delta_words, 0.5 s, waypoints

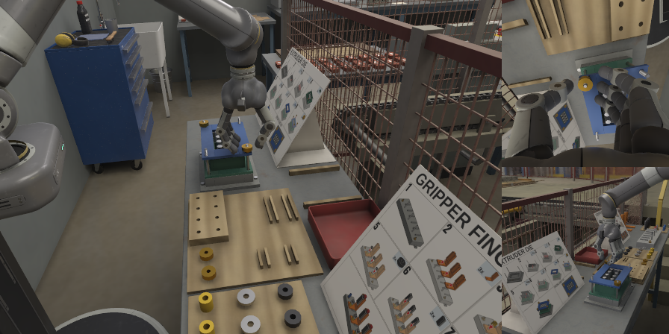R -28 427 826, 1 100 0, -99 1 10, 42, tips 0 -34 176, 30 31 178, 0 31 178, -30 31 178. Base. Camera 1427, -2 53 85, 100 4 0

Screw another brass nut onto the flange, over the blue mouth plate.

R left 14 up 4 near 62 ccw 35 close 1t500500500i500500500m500500500r500500500 B500500500
